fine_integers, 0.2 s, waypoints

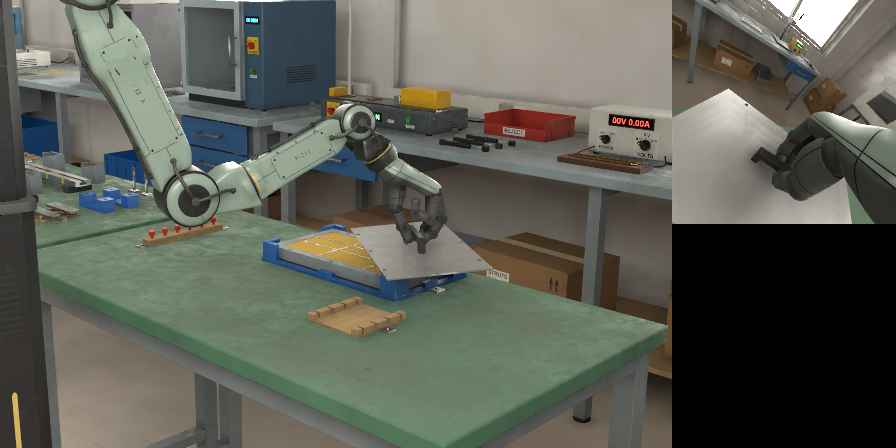R 674 -115 118, 2 -2 -100, 91 -41 2, 9, tips 20 43 148, 31 71 150, 8 71 149, -13 51 68. Base. Camera -479 -1552 624, 54 80 -26, 83 -56 0
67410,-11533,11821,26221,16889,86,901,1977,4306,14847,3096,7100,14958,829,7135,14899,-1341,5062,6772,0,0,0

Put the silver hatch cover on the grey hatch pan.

67426,-6369,12032,24633,19162,175,0,2153,5976,14263,2948,6261,14667,730,6415,14623,-1338,5066,6764,1,-1,1
